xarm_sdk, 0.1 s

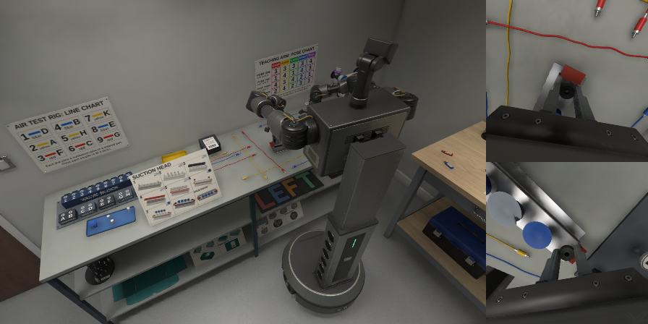R 569 -124 79, 0 0 -100, 82 -57 0, 27. L 574 132 78, 0 0 -100, 97 23 0, 27. Base. Camera -737 676 1248, 70 -17 -69, -29 -95 -7
right.set_servo_cartesian([568.8, -124.3, 78.7, -179.8, -0.1, 55.2])
right.set_gripper_position(208)
left.set_servo_cartesian([573.7, 131.7, 78.3, 179.9, -0.1, 103.1])
left.set_gripper_position(206)
base.move(0.0, 0.0, 0.0)

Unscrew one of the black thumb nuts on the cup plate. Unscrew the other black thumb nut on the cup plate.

right.set_servo_cartesian([568.8, -124.0, 78.3, -179.8, -0.1, 84.7])
right.set_gripper_position(173)
left.set_servo_cartesian([573.7, 131.6, 77.9, 179.9, -0.2, 132.6])
left.set_gripper_position(171)
